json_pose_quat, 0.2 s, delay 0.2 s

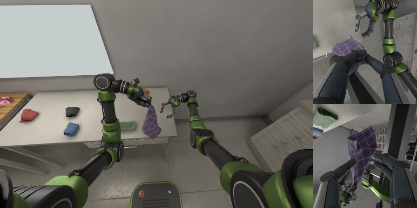R 563 -89 979, -70 66 -27, -63 -75 -21, 40, tips 0 -29 146, 12 28 147, -12 28 147. L 504 20 1159, 6 -56 -83, -30 -80 52, 0, tips 0 4 146, 12 -4 146, -12 -5 148. Base. Head -3 49. Camera 113 -4 1600, 66 -3 -75, -5 -100 0
{"right": {"position": [0.563, -0.089, 0.979], "rotation": [0.282, -0.769, 0.213, 0.532], "gripper": 0.040, "thumb": [0.000, -0.029, 0.146], "index": [0.012, 0.028, 0.147], "middle": [-0.012, 0.028, 0.147]}, "left": {"position": [0.504, 0.020, 1.159], "rotation": [0.287, 0.946, -0.136, 0.072], "gripper": 0.000, "thumb": [0.000, 0.004, 0.146], "index": [0.012, -0.004, 0.146], "middle": [-0.012, -0.005, 0.148]}, "base": [0.000, 0.000, 0.000], "head": [-0.049, 0.849]}

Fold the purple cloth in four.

{"right": {"position": [0.564, -0.068, 0.969], "rotation": [0.241, -0.714, 0.215, 0.621], "index": [0.012, 0.029, 0.147]}, "left": {"position": [0.497, 0.018, 1.157], "thumb": [0.000, -0.011, 0.138], "index": [0.012, 0.005, 0.141], "middle": [-0.012, 0.009, 0.141]}, "head": [-0.051, 0.851]}
